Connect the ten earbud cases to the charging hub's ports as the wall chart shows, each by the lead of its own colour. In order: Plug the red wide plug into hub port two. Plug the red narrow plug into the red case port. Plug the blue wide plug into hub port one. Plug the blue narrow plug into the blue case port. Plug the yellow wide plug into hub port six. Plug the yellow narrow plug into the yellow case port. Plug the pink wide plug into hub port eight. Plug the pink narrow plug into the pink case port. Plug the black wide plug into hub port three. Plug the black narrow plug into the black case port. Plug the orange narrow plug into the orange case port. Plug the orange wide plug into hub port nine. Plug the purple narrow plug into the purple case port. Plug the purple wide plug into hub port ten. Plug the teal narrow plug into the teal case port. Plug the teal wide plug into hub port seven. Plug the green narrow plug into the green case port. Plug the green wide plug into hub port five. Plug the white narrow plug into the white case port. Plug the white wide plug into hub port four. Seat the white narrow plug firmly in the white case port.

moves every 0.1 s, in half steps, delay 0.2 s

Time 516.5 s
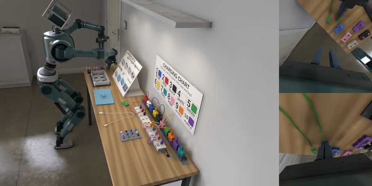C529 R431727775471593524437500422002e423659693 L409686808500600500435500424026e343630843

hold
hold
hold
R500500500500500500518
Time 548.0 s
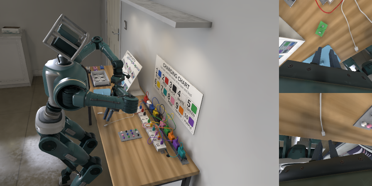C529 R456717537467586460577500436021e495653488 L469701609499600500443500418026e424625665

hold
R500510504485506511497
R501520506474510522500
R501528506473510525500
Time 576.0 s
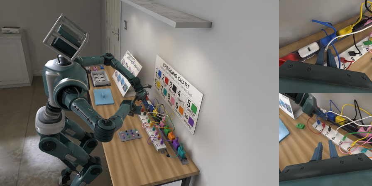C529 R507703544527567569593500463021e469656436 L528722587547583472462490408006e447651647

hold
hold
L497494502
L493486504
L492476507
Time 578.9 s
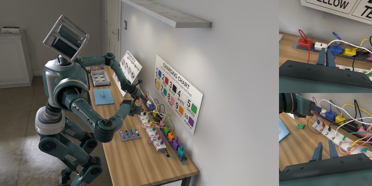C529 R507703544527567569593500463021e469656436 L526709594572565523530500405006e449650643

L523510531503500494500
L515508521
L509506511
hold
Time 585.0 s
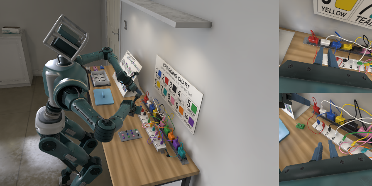C529 R507703544527567569593500463021e469656436 L508693594561577519530500405016e443638651

L371462490492500526500
L374468490494500522500e471470522
L399478494497500515500
L433486497499500510500
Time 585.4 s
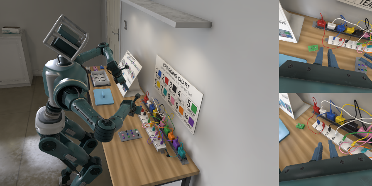C529 R507703544527567569593500463021e469656436 L482684592546588514530500405016e437632656

L467494499
hold
hold
L500500500
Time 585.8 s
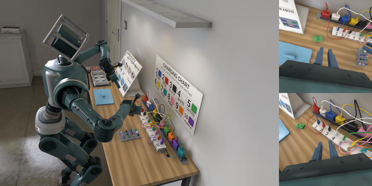C529 R507703544527567569593500463021e469656436 L473683591542590514530500405016e435630658

R499496498
R492480486498500501500
R485460474494500501500
R474438464482500506500
R463424461470500513500
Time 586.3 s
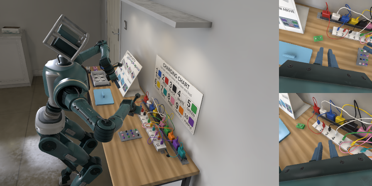C529 R506700543527568568593500463021e467654434 L473683591542590514530501405016e435630658

R453420460459500517500
R451428459455500517500
R460460463464498514500
R475490468476500510500
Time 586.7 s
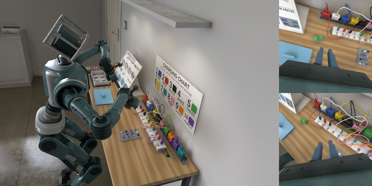C529 R498685535521583551593500463021e468646435 L473683591542590514530501405016e435630658

R488504479487500505500
hold
hold
hold
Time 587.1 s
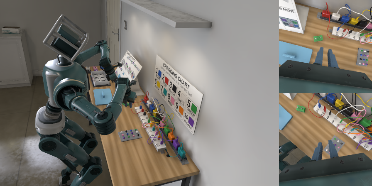C529 R493682529515591538593500463021e469645436 L473683591542590514530501405016e435630658

hold
hold
hold
hold
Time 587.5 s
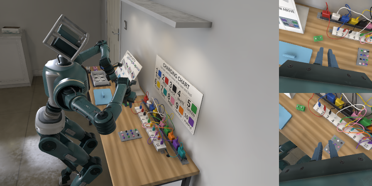C529 R493682529515591538593500463021e469645436 L473683591542590514530501405016e435630658

hold
hold
hold
hold
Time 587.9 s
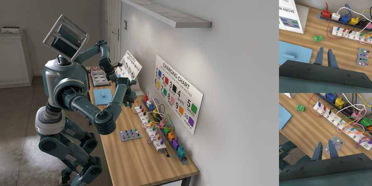C529 R493682529515591538593500463021e469645436 L473683591542590514530501405016e435630658

done
